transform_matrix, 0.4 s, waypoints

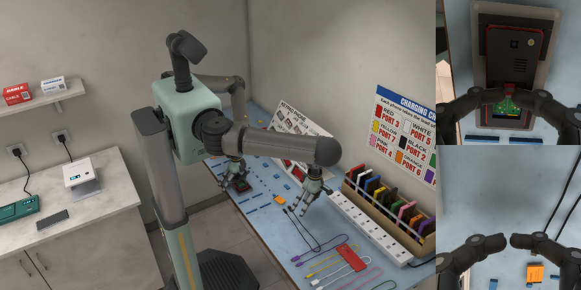R 456 -288 924, 0 1 -100, -97 -25 0, 2, tips 0 -11 129, 23 103 129, 0 9 130, -23 103 129. L 263 47 878, 1 1 -100, 100 1 1, 5, tips 0 12 129, 23 -94 136, 0 -10 131, -23 -95 136. Base. Camera -286 -1141 2066, 29 75 -59, 90 -43 -10
right matrix: 0.249 -0.969 -0.004 0.456 -0.969 -0.249 0.007 -0.288 -0.008 0.002 -1.000 0.924; gripper: 0.002; thumb: 0.000 -0.011 0.129; index: 0.023 0.103 0.129; middle: 0.000 0.009 0.130; ring: -0.023 0.103 0.129
left matrix: -0.008 1.000 0.006 0.263 1.000 0.008 0.012 0.047 0.012 0.006 -1.000 0.878; gripper: 0.005; thumb: 0.000 0.012 0.129; index: 0.023 -0.094 0.136; middle: 0.000 -0.010 0.131; ring: -0.023 -0.095 0.136
base: 0.000 0.000 0.000

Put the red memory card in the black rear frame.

right matrix: 0.249 -0.969 -0.004 0.456 -0.969 -0.249 0.008 -0.288 -0.008 0.002 -1.000 0.924; gripper: 0.003
left matrix: -0.008 1.000 0.005 0.263 1.000 0.008 0.012 0.047 0.012 0.006 -1.000 0.877; gripper: 0.011; thumb: 0.000 0.016 0.129; middle: 0.000 -0.014 0.131; ring: -0.023 -0.095 0.135
